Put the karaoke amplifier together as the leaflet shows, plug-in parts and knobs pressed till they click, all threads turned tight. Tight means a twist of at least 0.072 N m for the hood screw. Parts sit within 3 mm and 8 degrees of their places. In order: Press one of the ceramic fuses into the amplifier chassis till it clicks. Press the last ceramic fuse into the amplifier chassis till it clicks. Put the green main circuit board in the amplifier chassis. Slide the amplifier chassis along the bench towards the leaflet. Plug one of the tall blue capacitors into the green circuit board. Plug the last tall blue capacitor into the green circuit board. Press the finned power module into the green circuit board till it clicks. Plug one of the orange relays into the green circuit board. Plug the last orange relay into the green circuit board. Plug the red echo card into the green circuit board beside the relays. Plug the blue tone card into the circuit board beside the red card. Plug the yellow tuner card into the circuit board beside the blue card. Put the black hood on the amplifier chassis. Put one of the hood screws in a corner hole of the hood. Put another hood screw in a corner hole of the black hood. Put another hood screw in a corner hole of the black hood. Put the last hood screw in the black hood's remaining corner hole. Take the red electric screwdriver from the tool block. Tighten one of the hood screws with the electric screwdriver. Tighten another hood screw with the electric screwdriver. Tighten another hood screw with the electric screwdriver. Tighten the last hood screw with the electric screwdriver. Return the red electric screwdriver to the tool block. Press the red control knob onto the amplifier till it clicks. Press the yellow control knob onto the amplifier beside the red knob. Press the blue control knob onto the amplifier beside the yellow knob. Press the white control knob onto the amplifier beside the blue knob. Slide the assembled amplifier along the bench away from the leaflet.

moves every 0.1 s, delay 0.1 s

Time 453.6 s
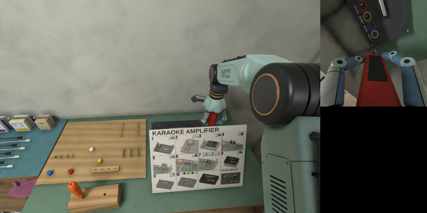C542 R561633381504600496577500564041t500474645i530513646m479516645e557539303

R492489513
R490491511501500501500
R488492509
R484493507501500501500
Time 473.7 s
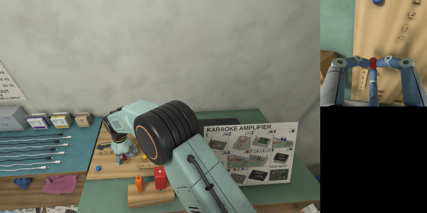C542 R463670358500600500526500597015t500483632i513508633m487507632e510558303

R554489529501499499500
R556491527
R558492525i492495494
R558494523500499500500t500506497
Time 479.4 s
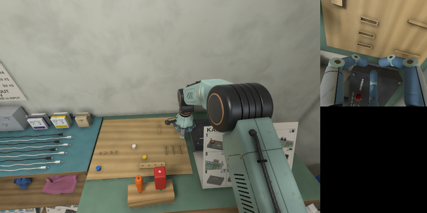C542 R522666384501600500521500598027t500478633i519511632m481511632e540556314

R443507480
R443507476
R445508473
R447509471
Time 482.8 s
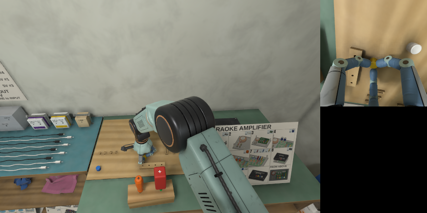C542 R481682362500600500520500598015t500485633i513507633m486508633e516560308

R513478508
R525479516
R536480524500499500500
R545482527
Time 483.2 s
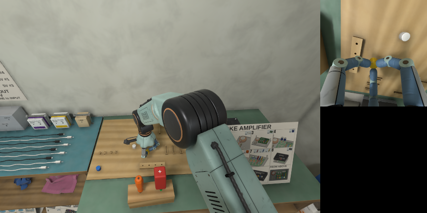C541 R489673368500600500520500598015t500484633i513507633m486508633e523555308

R550485527500499500500
R554487526
R556488524500499500500
R557490521
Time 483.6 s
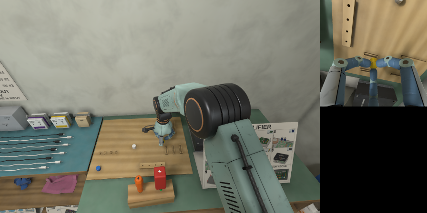C542 R511666379500600500518500598015t500484633i513507633m486508633e536554312

R557491518501499499500t500506496i492496494
R558492515501498499500
R559493512i492496495
R560494509
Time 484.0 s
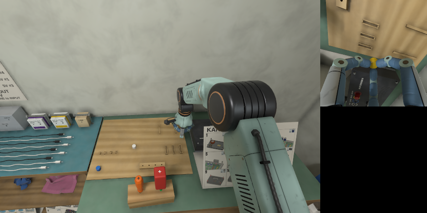C542 R537662387500600501516499599015t500484633i513507633m486508633e548554314

R560494506500499499500
R561494503i492496494m509495494
R560495500500499500500i492496495m508495495
R559496497500499500500
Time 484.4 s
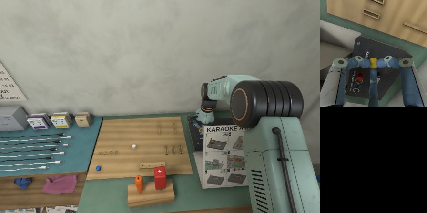C542 R564660390500600501515499599015t500485633i513507633m486508633e561553314

R557497495t500505497
R549497494500499499500
R538498494
R524502496
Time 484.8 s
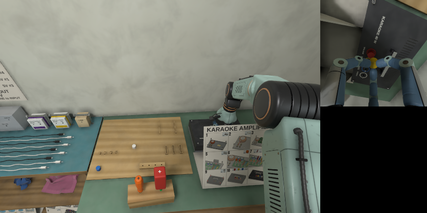C542 R589658387500600501513499599015t500484633i513507633m486508633e571554312

R513507497500500500500
R504513499
R501517500
R500512500
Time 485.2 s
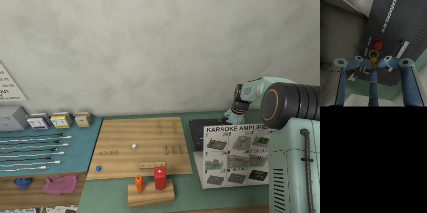C542 R592662387500600501513499599015t500484633i513507633m486508633e574556314

hold
hold
R499504500501500499500t500507496i491495493m510494493
R498508501501500498500t500512491i484491486m517490486
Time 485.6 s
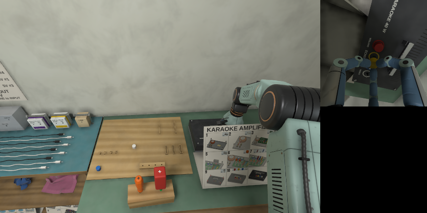C541 R592664387500600501513499599015t500484633i513507633m486508633e574557314

R499509501t500517488i479488481m522487480
R500509500i479488480
R500509500t500518486i477487478m524486478
R500510500t500517487i478488480m522487480
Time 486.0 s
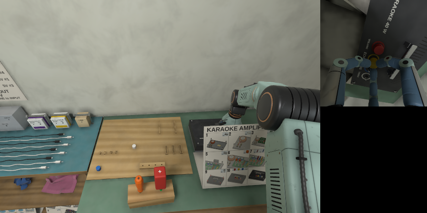C541 R592668387502600502513498599015t500485633i513507633m486508633e573559315

R500509500
R500512500t500519486i476486477m525485476
Rt500520484i474485473m527484473
Rt500522482i472484470m529484470
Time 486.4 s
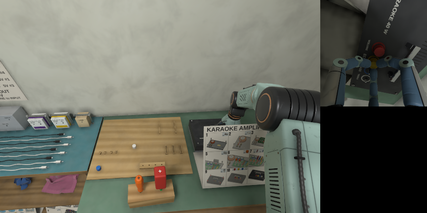C541 R592669387502600502513497599015t500485632i513508632m486508632e574559316

hold
Rm529483470
Rt500518487i477486478m524486478
R500508500t500506496i491495494m510494494
R500504500t500499500i501500500m499500500
R500501501498500501500t500497500i503502500m498502500
R501499501498500502500t500495500i505503500m495503500
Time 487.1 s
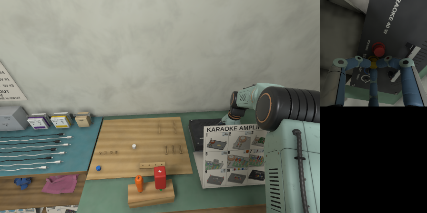C541 R592669387502600502513498599016t500484632i513508632m485508632e573559315

R501498500t500493501i506504501m495503501
R500498500t500496500i504502500
Rt500498500m499501500
hold
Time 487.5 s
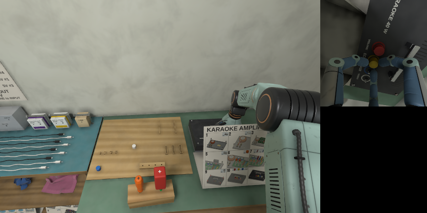C541 R592669387500600500513500599028t500478632i519511633m481511633e574560315

R500499500t500500501
R500491500
R499483500
R494485501
